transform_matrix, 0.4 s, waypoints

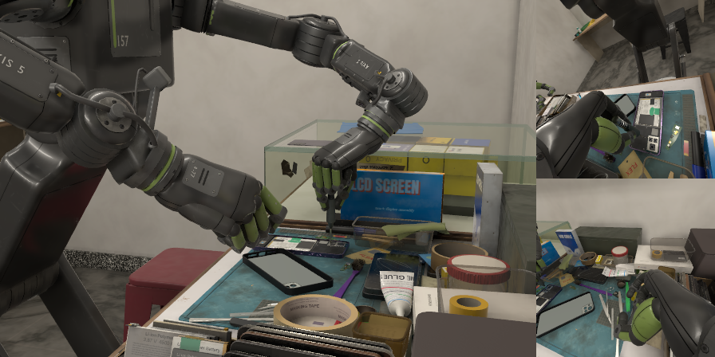R 370 -243 135, 0 65 -76, 100 0 0, 16, tips 17 25 107, 17 69 108, 6 44 74, -10 40 66, -21 39 59. L 410 86 91, -9 4 -100, 81 58 -5, 2, tips 17 -34 124, 16 -56 126, 6 -45 62, -10 -44 55, -20 -38 54. Base. Camera 609 -901 349, -29 93 -21, 95 30 -1
right matrix: 0.000 1.000 0.003 0.370 0.764 -0.002 0.645 -0.243 0.645 0.002 -0.764 0.135; gripper: 0.016; thumb: 0.017 0.025 0.107; index: 0.017 0.069 0.108; middle: 0.006 0.044 0.074; ring: -0.010 0.040 0.066; little: -0.021 0.039 0.059
left matrix: -0.576 0.812 -0.091 0.410 0.813 0.581 0.037 0.086 0.083 -0.053 -0.995 0.091; gripper: 0.002; thumb: 0.017 -0.034 0.124; index: 0.016 -0.056 0.126; middle: 0.006 -0.045 0.062; ring: -0.010 -0.044 0.055; little: -0.020 -0.038 0.054
base: 0.000 0.000 0.000

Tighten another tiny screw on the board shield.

right matrix: 0.007 1.000 -0.001 0.370 0.765 -0.004 0.644 -0.243 0.644 -0.005 -0.765 0.135; middle: 0.006 0.045 0.073; little: -0.021 0.040 0.059
left matrix: -0.574 0.814 -0.090 0.409 0.815 0.579 0.037 0.086 0.082 -0.052 -0.995 0.085; gripper: 0.000; thumb: 0.018 -0.052 0.118; index: 0.020 -0.036 0.118; little: -0.020 -0.038 0.055
